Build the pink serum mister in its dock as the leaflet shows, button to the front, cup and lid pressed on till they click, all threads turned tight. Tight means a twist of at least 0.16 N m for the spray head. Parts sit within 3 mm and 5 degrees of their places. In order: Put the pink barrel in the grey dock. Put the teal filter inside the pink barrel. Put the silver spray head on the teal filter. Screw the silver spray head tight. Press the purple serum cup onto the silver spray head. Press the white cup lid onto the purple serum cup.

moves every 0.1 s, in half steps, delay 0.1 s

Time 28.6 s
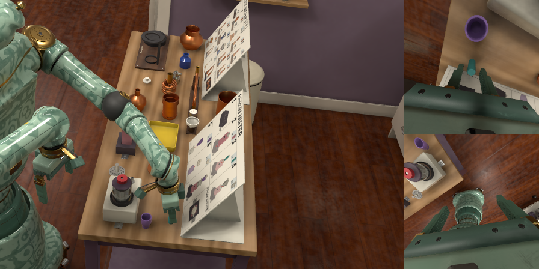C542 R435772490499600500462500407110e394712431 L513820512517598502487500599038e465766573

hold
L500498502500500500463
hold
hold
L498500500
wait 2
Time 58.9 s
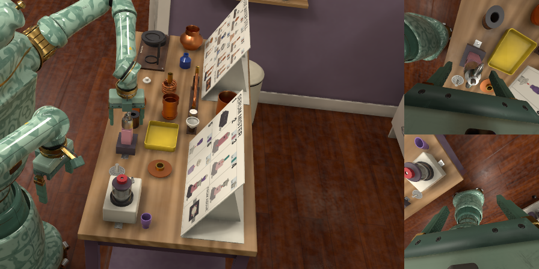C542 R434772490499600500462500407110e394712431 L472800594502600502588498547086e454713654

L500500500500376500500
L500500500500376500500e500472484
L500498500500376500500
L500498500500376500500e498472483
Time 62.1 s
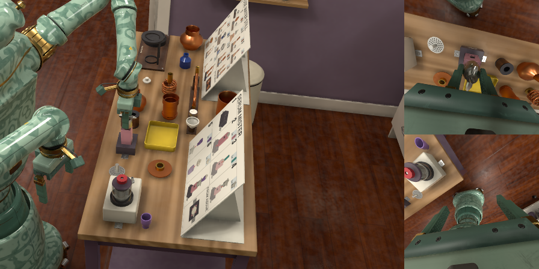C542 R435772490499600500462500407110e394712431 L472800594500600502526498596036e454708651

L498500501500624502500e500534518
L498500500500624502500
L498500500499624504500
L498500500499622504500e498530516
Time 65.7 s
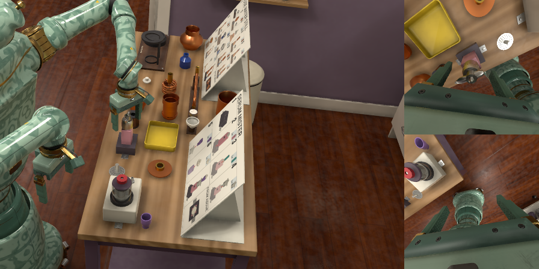C542 R435772490499600500462500407110e394713431 L472801594502600499457500410087e453725660

L500498502500382500500
L498498501500382500500
L498498500500382498500e504486491
L498500500500382500500
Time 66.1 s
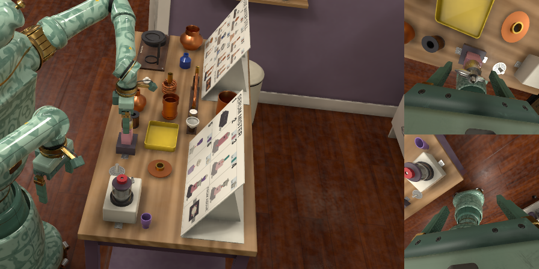C542 R435772490499600500462500407110e394712431 L472801594502600500539499408087e453722659

L498500500500380500500
L498498500500382500500e506480485
L498498500500382500500
L498500500500382500500
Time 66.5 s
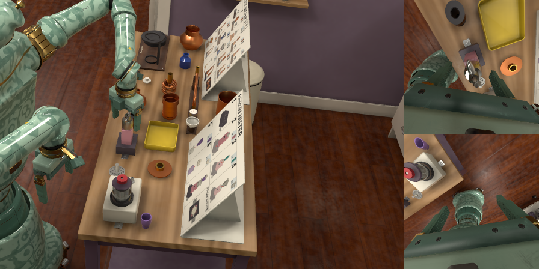C542 R435772490499600500462500407110e394712431 L471801594502600501595498469087e454718657

L500500500500386500500e503478486
L500498500502424500500
L498498500500470500500
hold
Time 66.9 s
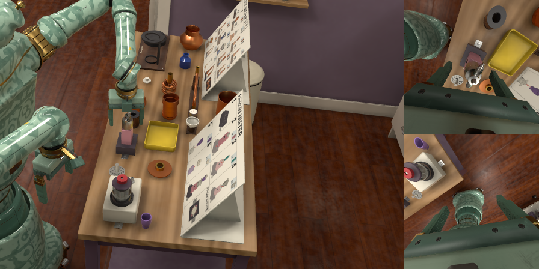C542 R435772490499600500462500407110e394712431 L472801593501600502597498524087e454714655

L498500501500500500500
hold
L500500500500500500460
L500498500500500500460
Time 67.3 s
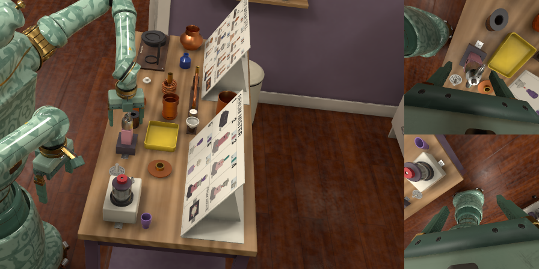C542 R435772490499600500462500407110e394712431 L471801594501600502597498524066e454714655

L500498500500500500460
L500498500500500500460
L498500500500500500490
L498500500500500500490
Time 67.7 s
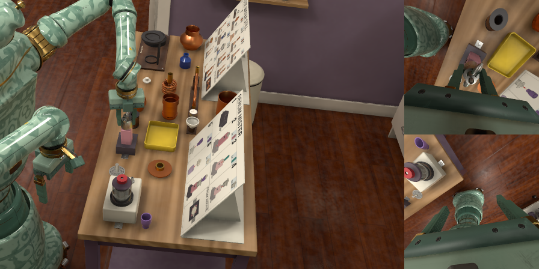C542 R435772490499600500462500407110e394712431 L472801594501600502597498524036e454714655

L498500501500506500490
L498500501500546500500
L498500501500592500500e497524514
L497500503500618502500
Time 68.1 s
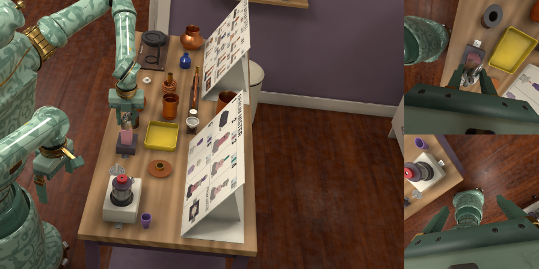C542 R435772490499600500462500407110e394712431 L472801594502600502600498492036e454716656

L497500503500624502500
L497500503500624502500e495528513
L497500503501624502500
L497500503501624502500
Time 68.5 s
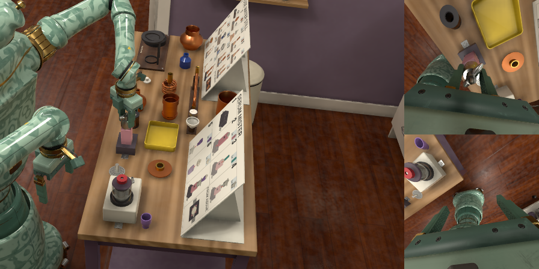C542 R435772490499600500462500407110e394712431 L472801594503600500556498417036e453721659

L497500503501624502500e496518509
L500500502501624502500
L501500502501626502500
L501500502501626502500e501514502
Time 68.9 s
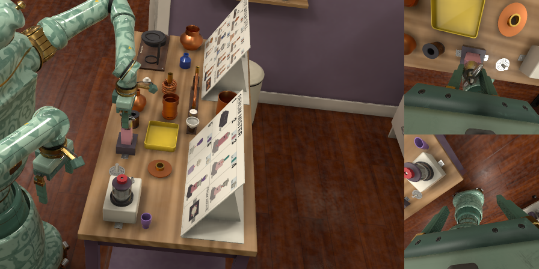C542 R435772490499600500462500407110e394712431 L472801595502600499460500408036e452724661

L502500500500620500500
L502500500500590500500
L500500500500556500500
L500500500500538500500
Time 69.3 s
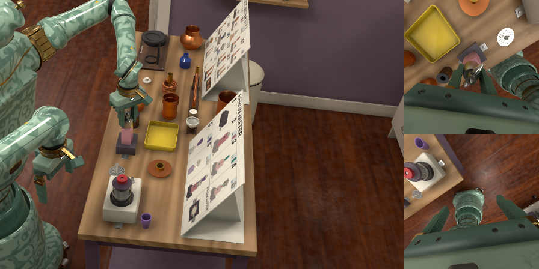C542 R435772490499600500462500407110e394712431 L473801595501600499418500442036e452726661

L500500500500534500500
L500500500500534500500
L500500500500534500500
L500500500500526502500
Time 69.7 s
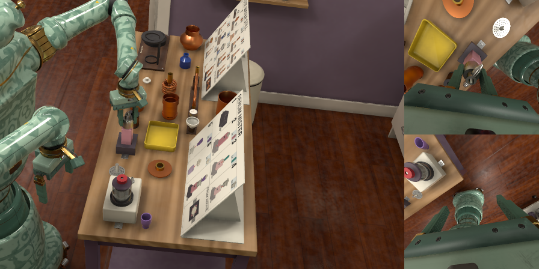C542 R435772490499600500462500407110e394712431 L473801595501600499406501465036e453726661

L498498500500518502500
L498500500500514500500
L500500500500500500500
hold
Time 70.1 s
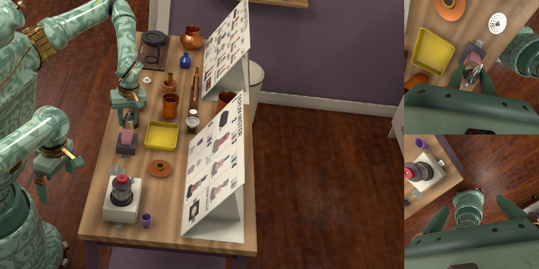C542 R434772490499600500462500407110e394712431 L473801594501600499404500471036e453726661

hold
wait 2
L498498501500502500500
L498498501500506500500
L500498500500510500500
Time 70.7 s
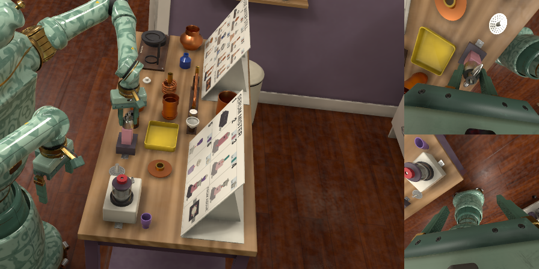C542 R435772490499600500462500407110e394712431 L473801594500600499404500472036e452726661

L500500500500510500500
L500500500500512500500
L500500500500498500500
hold
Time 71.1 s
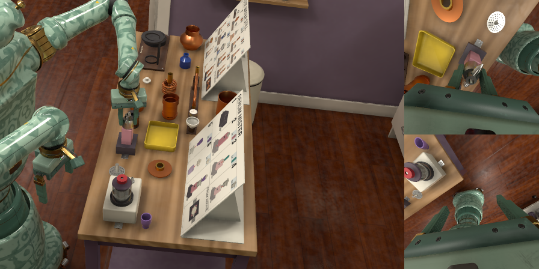C542 R435772490499600500462500407110e394712431 L473801594500600499404500473036e453726661

hold
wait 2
L498498501500500500520
hold
hold
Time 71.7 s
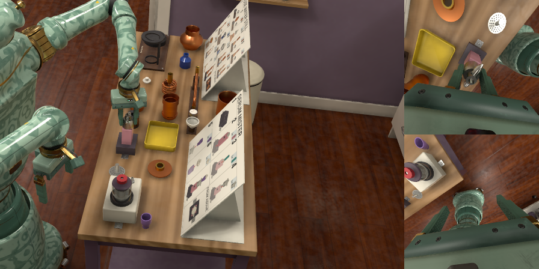C542 R435772490499600500462500407110e394712431 L473801594500600499404500473056e453726661

L500500500
L500490500
L500462500
L500438500
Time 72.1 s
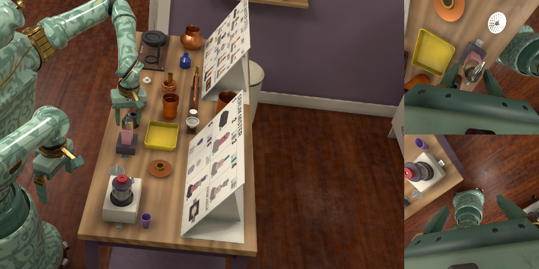C542 R435772490499600500462500407110e394712431 L473799595500600499404500473056e452725661

L498430501
L503436515502494500500
L518450547502480500500
L530468581502464500500
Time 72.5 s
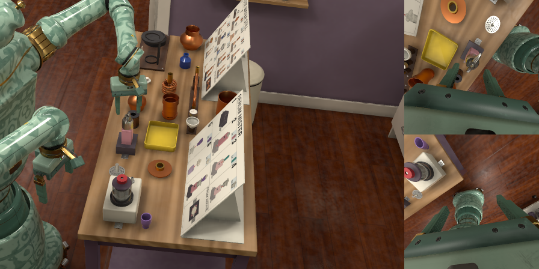C542 R435772490499600500462500407110e394712431 L474785598501600499405500468056e447723665

L541484606500446500500
L547494616502436500500
L548498620502434500500
L548500620504434499500
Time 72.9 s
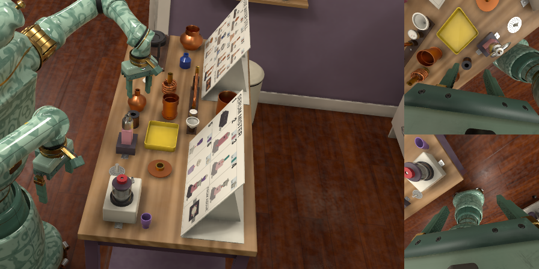C542 R434772491499600500462500407110e394712431 L482783618500600498422499437056e435737675

L548502620504434499500e469544518
L542504604504444501500
L523502561502468500500
L508500520502488499500
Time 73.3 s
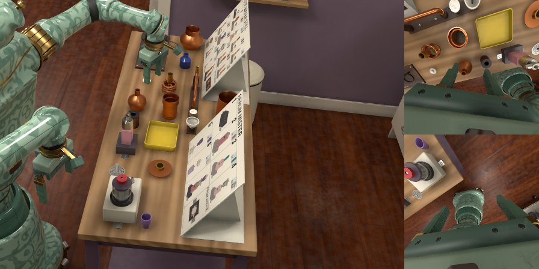C542 R435772491499600500462500407110e394712431 L490784640500600499454499411056e431744677

hold
hold
B501501503
B505505514
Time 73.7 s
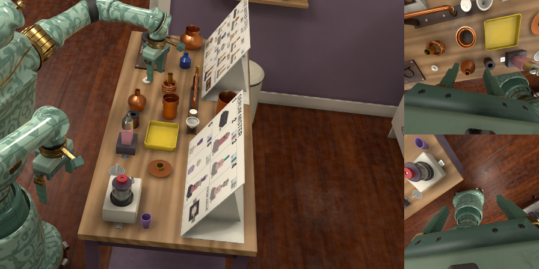C542 R435772491499600500462500407110e394712431 L491784641500600500457500410056e430744677

B511510532
B516516548
B519519557
B520520558
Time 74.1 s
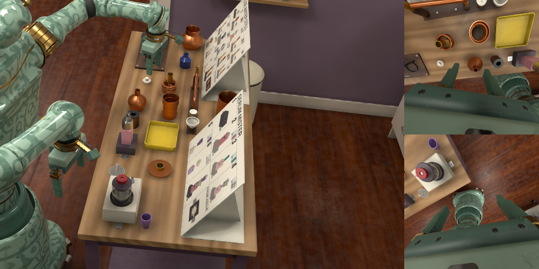C542 R450772504499600500474500403110e417712440 L487784660500600500468500405056e423744689

B518518553
B513513540
B507507522
hold
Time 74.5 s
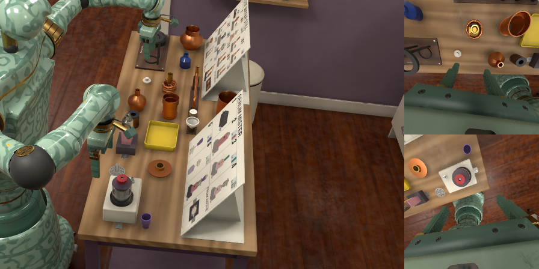C542 R463772520499600499485499401110e437712452 L482784679500600499479500402056e414744699

hold
hold
hold
hold
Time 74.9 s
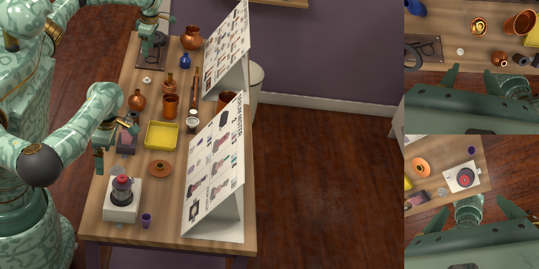C542 R463772519499600500486500401110e438712452 L482784679500600500479500402056e414744699

hold
R534534487501522502460
R571568477501542504460
R587588471503554507460
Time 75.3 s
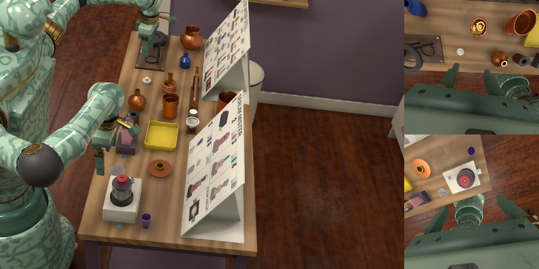C542 R467776518498600500476500403083e440717452 L481784679501600500479500402056e414744699

R585590470503558505482
R577596469503558503500
R571600469502554500500
R564606470504552501500
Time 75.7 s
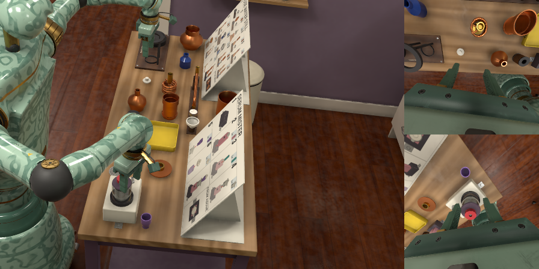C542 R486798511494600504436499423052e444730453 L482784678500600500479500402056e414744699

R558600472504546501500
R535564481502528500500
R512524493
hold
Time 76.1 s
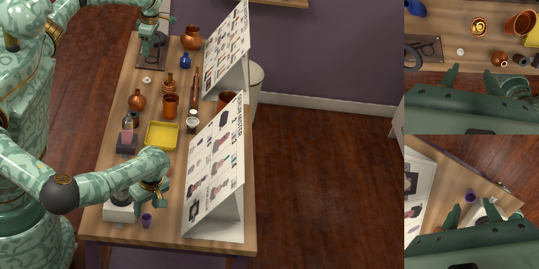C542 R493812507494600506421499438052e446739455 L482784678500600500479500402056e414744699

R500500500
hold
R500504500
R500522502500502498500
